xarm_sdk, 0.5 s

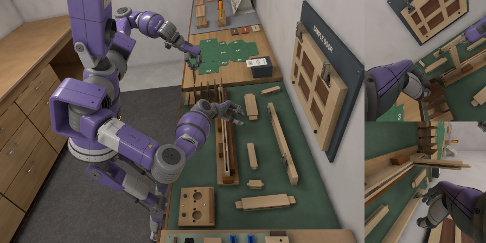R 558 44 156, 81 -12 -57, 6 99 -12, 44, tips 15 17 124, 24 76 126, 7 76 125, -10 40 66. L 355 328 273, -5 0 -100, -100 -6 5, 1, tips 15 -37 124, 24 -52 126, 6 -54 125, -10 -43 56. Base. Camera 502 -754 908, -18 72 -67, 98 8 -19
right.set_servo_cartesian([558.0, 43.9, 156.4, -168.5, 54.3, -174.3])
right.set_gripper_position(392)
right.move_thumb(15.3, 16.9, 124.4)
right.move_index(23.9, 76.0, 125.5)
right.move_middle(6.7, 76.3, 125.4)
right.move_ring(-10.2, 40.2, 66.0)
left.set_servo_cartesian([355.3, 328.3, 273.1, 176.9, 0.2, -86.7])
left.set_gripper_position(9)
left.move_thumb(14.7, -36.8, 124.0)
left.move_index(23.9, -51.9, 125.7)
left.move_middle(6.5, -53.7, 124.7)
left.move_ring(-9.9, -42.8, 55.8)
base.move(0.0, 0.0, 0.0)

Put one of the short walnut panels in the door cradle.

right.set_servo_cartesian([558.0, 43.9, 156.5, -168.5, 54.3, -174.3])
right.set_gripper_position(395)
right.move_thumb(15.5, 17.0, 124.4)
right.move_index(23.9, 76.1, 125.5)
right.move_middle(6.7, 76.4, 125.4)
right.move_ring(-10.3, 40.7, 65.9)
left.set_servo_cartesian([434.2, 246.4, 350.8, 182.0, -0.1, -89.9])
left.set_gripper_position(3)
left.move_thumb(17.2, -53.3, 118.1)
left.move_index(21.3, -42.3, 121.7)
left.move_middle(6.1, -47.8, 121.6)
left.move_ring(-9.9, -42.1, 56.2)
base.move(-0.1, 0.0, 0.0)
